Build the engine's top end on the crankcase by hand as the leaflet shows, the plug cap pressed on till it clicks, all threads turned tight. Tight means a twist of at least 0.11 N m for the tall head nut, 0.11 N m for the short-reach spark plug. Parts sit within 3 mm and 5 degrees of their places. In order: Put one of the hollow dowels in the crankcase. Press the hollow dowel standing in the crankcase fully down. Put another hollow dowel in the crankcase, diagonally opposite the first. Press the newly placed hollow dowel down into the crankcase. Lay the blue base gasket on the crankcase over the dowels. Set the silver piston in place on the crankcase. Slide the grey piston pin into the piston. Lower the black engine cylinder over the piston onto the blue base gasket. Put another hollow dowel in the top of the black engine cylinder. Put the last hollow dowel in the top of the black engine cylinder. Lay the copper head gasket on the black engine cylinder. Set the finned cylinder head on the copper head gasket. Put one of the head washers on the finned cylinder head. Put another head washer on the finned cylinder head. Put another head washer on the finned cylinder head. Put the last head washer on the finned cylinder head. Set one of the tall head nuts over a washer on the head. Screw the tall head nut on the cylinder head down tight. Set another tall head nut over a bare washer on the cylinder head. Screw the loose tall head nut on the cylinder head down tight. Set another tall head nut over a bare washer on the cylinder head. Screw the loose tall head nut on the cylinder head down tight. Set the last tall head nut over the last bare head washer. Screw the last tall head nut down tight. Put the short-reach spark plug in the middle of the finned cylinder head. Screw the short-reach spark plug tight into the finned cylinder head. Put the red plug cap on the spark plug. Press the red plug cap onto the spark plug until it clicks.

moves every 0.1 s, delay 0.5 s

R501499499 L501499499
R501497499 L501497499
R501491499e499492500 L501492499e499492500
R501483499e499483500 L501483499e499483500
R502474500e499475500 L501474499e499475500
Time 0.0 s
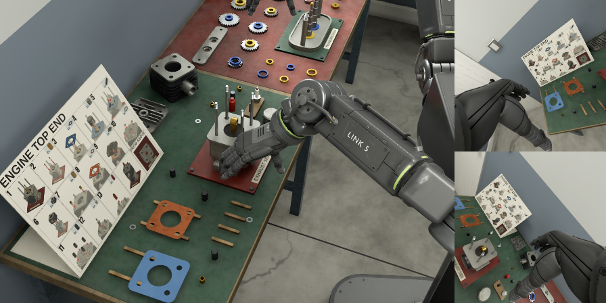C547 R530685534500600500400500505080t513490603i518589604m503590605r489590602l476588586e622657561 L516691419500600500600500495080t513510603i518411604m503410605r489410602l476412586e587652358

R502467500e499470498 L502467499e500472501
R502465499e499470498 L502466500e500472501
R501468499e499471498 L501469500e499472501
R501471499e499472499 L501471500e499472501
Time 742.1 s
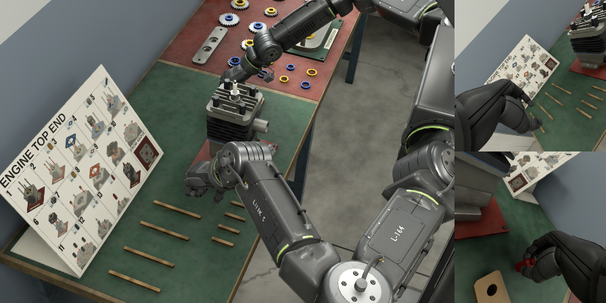C547 R508775559499600500401499487012t513526604i520549605m505552605r492534549l482534544e593690569 L495718424500600500579500439014t513480605i513442606m505464562r492466556l482467550e548675342

R502439464499500499500t502518494m499490495r500501499e501469498
R502439464i499492497e500469496
R502438464e500470495
R502438464e498470493
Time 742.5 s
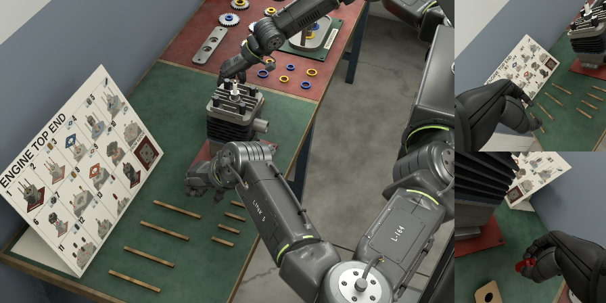C547 R508761554499600500401499487012t513526604i520549605m505552605r492535548l482534543e595682571 L495718424500600500579500439014t513480605i513442606m505464562r492466556l482467550e548675342

R502438464e497470491
R501439463e495470489
R502442460e492470486
R502446456
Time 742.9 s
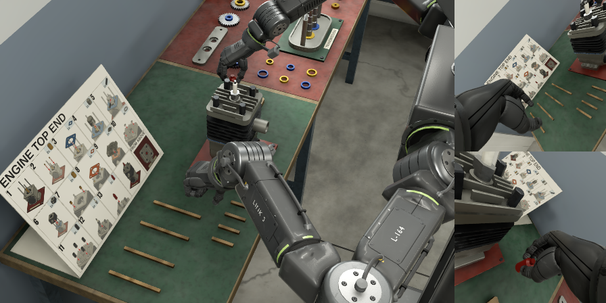C547 R508742543500600500401500487011t513527604i520549605m505551605r491536547l482535543e597671571 L495718424500600500579500439014t513480605i513442606m505464562r492466556l482467550e548675342

R502454452
R502465451
R502482460
R502498473
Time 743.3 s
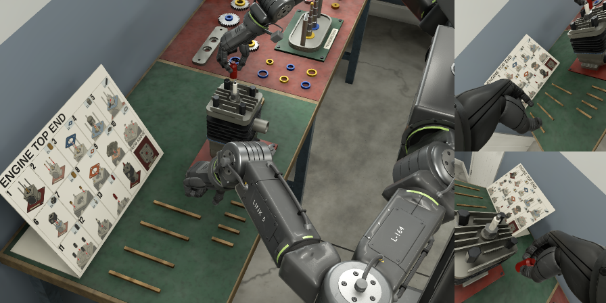C547 R508722531500600500401500487010t513527604i520548604m505551605r491536547l482535543e596661569 L495718424500600500579500439014t513480605i513442606m505464562r492466556l482467550e548675342

R502505487
Rt499512496i499497499m500493497
R502502499
hold
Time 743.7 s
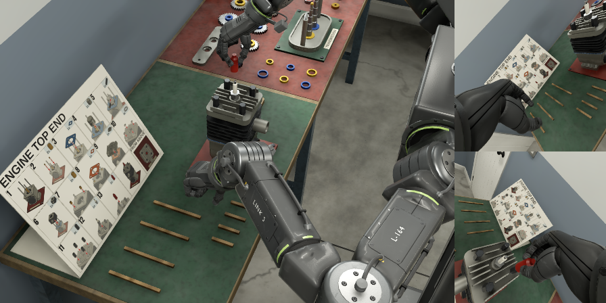C547 R508706516500600500401500487010t513527604i520548604m505551605r491536547l482535543e592652563 L495718424500600500579500439014t513480605i513442606m505464562r492466556l482467550e548675342

Ri499496499
hold
hold
R501500501
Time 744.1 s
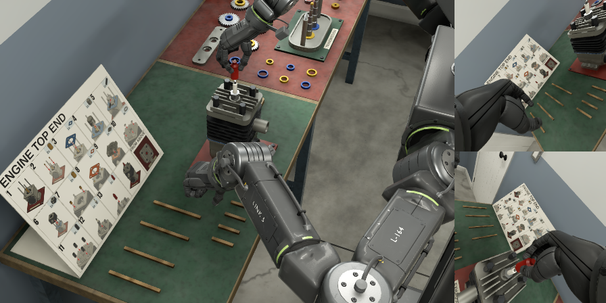C547 R509706509500600500401500487011t513526604i520548605m505551605r491536547l482535543e589651560 L495718424500600500579500439014t513480605i513442606m505464562r492466556l482467550e548675342

hold
hold
hold
hold
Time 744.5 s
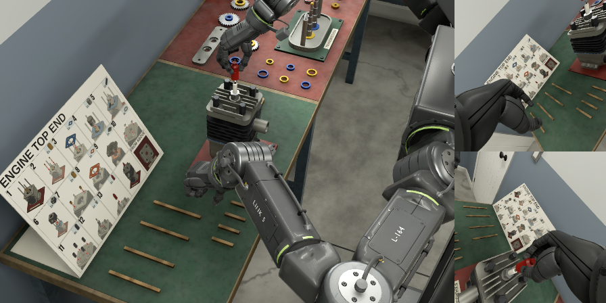C547 R509706509500600500401500487011t512526604i520549605m505552605r491536547l482535543e589651560 L495718424500600500579500439014t513480605i513442606m505464562r492466556l482467550e548675342

R503501500500500501500
R503503500500500502500e501499500
R504504501
R503504501
R503504501500500501500
R502504501
R501504500
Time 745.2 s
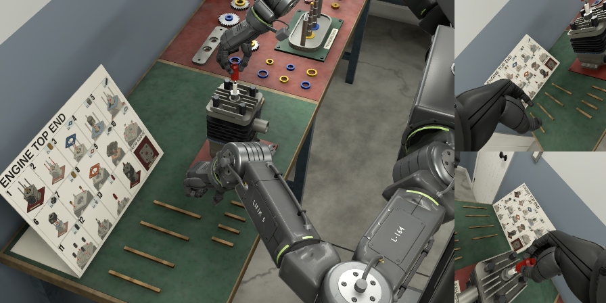C547 R509706509500600500401500487011t512526604i520549605m505552605r491536547l482535543e589651560 L495718424500600500579500439014t513480605i513442606m505464562r492466556l482467550e548675342

R501505500
R501505500
R502505500t501512496i498495498
R502504501
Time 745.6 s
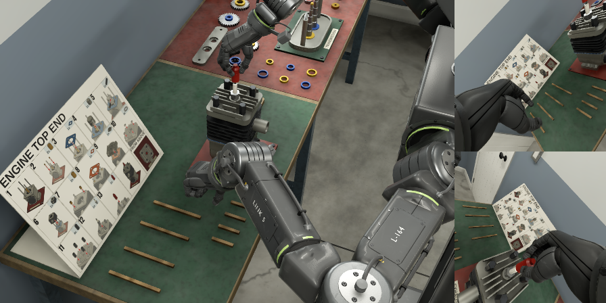C547 R509708509498600500401498487011t512526604i520549605m505552605r491536547l482535543e590651561 L495718424500600500579500439014t513480605i513442606m505464562r492466556l482467550e548675342

R502504501
R501504501
R501504500
R501504500
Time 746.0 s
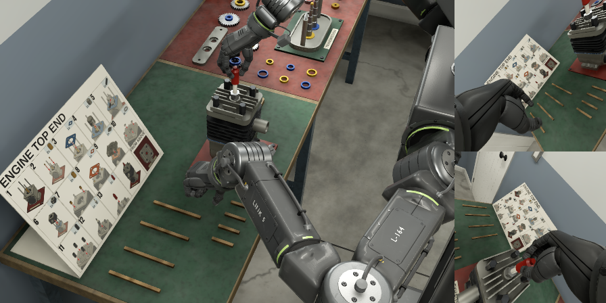C547 R509710509498600500401498487011t512526604i520549605m505552605r491536547l482535543e590651561 L495718424500600500579500439014t513480605i513442606m505464562r492466556l482467550e548675342

R502504500
R502505500
R502505500
R502505501
